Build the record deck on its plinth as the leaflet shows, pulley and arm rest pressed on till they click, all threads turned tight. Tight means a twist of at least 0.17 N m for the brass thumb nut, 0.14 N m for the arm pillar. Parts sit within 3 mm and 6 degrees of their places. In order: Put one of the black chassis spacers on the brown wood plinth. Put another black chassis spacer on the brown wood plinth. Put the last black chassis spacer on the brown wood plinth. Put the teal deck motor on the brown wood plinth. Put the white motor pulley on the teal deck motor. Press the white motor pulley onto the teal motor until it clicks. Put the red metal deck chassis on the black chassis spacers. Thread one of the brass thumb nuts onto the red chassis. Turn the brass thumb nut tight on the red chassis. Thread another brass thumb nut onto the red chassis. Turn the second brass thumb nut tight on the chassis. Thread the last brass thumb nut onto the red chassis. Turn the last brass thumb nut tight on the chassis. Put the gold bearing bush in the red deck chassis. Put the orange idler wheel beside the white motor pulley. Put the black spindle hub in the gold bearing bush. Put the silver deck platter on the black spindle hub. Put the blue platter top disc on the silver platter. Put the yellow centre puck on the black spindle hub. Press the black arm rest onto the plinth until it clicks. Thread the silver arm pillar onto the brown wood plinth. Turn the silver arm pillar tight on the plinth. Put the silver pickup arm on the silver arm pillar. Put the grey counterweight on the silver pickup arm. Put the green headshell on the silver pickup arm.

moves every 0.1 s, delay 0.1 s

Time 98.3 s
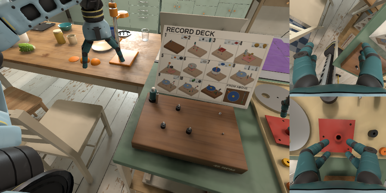C546 R625602319524597495478500402040t519472631i519528631m481528631r481472631e605535246 L457569363499600500594501533112t519566631i519434631m481434631r481566631e405535310

R515507494
hold
hold
hold
hold
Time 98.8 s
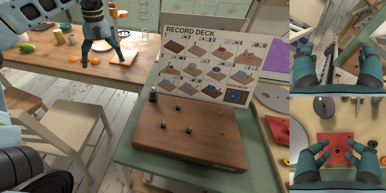C546 R633605316525597494476500403040t519472631i519528631m481528631r481472631e606538245 L457569363499600500594501533112t519566631i519434631m481434631r481566631e405535310

hold
hold
R499499500
hold
hold
R500500499
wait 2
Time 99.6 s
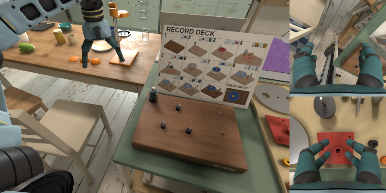C546 R633605317525597494476500403040t519472631i519528631m481528631r481472631e606538245 L457569363499600500594501533112t519566631i519434631m481434631r481566631e405535310

R499508498
R499516498
R500520498
R500517499
R500511498
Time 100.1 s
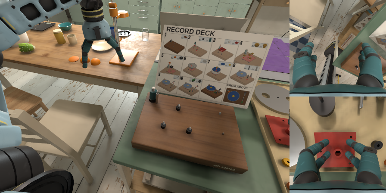C546 R633610317525597494476500403040t519472631i519528631m481528631r481472631e606540246 L457569363499600500594501533112t519566631i519434631m481434631r481566631e405535310

hold
hold
hold
hold
Rt500512500i500488500m500489500r500512500
hold
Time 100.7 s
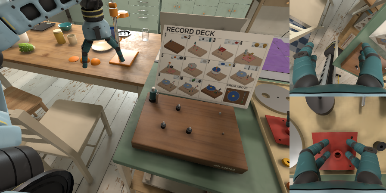C546 R633612316525597494476500403040t519472631i519528631m481528631r481472631e606542246 L457569363499600500594501533112t519566631i519434631m481434631r481566631e405535310

Rt500501500i500498500m500498500r500503499
Rt500503498i500493498m500493498r500508497
Rt500507497i500489496m500487496r500514495
Rt500511496i500484494m500483494r500518494
R499499499
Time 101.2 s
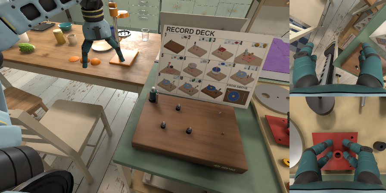C546 R633612316525597494476500403017t519483630i519516630m481520631r481480631e606542246 L457569363499600500594501533112t519566631i519434631m481434631r481566631e405535310

Rt500503499i500494497
Ri500498499
hold
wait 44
R500493499
R500483499
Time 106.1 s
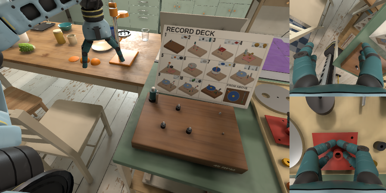C546 R633612316525597494476500403000t519490627i519505625m481520631r481481631e606542246 L457569363499600500594501533112t519566631i519434631m481434631r481566631e405535310

R500474499
R499469498
R499474498
R500484498
hold
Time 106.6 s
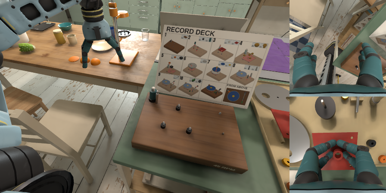C546 R633602316525597494476500403000t519490627i519505625m481520631r481481631e606538245 L457569363499600500594501533112t519566631i519434631m481434631r481566631e405535310

hold
hold
hold
R489497499
R476495500
R457494501
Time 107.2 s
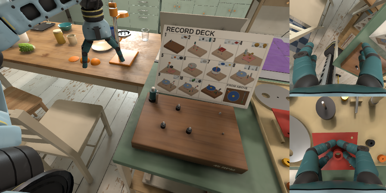C546 R633601316525597494476500403000t519490627i519505625m481520631r481481631e606537245 L457569363499600500594501533112t519566631i519434631m481434631r481566631e405535310

R442494502
R431492504500499500500
R426491506e484486514
R424489507
R424489507
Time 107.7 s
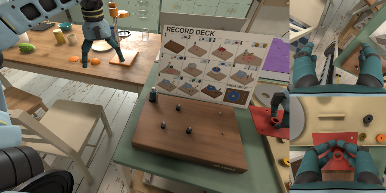C546 R607598318526596494477500403000t519490627i519505625m481520631r481481631e603532246 L457569363499600500594501533112t519566631i519434631m481434631r481566631e405535310

R424490507
R424491506
R423492506
R423493506
R423494506
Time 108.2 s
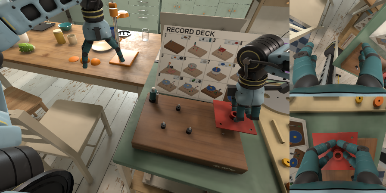C546 R576595321526596494477500403000t519490627i519505625m481520631r481481631e591528256 L457570363499600500594501533112t519566631i519434631m481434631r481566631e405535310

R424495506e454500525
R429497505e453501522
R436500504
R449504503
R464508501
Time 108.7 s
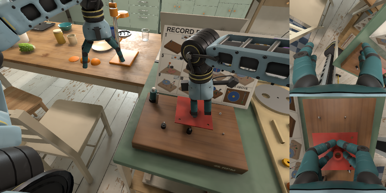C546 R539593324526596493477500403000t519490627i519505625m481520631r481481631e571528267 L457570363499600500594501533112t519566631i519434631m481434631r481566631e406535310

R481506500
R492503499
hold
hold
hold
